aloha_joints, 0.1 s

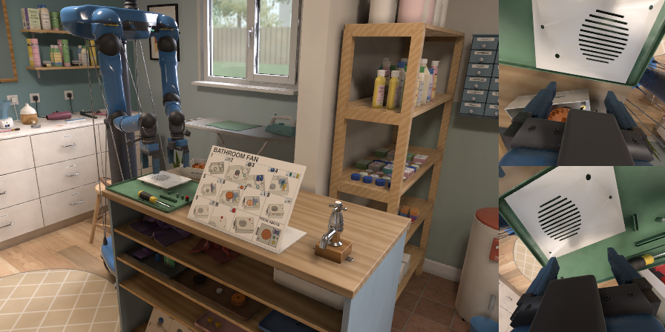R joints 20 1 104 0 -105 -89, 416 -338 95, 0 1 -100, 93 -36 0, 94. L joints -47 30 60 0 -91 -52, 444 -171 83, 0 0 -100, -99 15 0, 94. Torso joints 833. Base. Camera 1593 -1594 639, -45 84 -30, 88 47 2
[-0.818, 0.528, 1.048, -0.003, -1.580, -0.904, 1.00, 0.354, 0.011, 1.814, 0.006, -1.826, -1.557, 1.00, 0.833, 0.000, 0.000, 0.000]

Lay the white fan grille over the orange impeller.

[-0.817, 0.526, 1.048, -0.003, -1.577, -0.905, 1.00, 0.389, 0.026, 1.795, 0.003, -1.819, -1.733, 1.00, 0.833, 0.000, 0.000, 0.000]
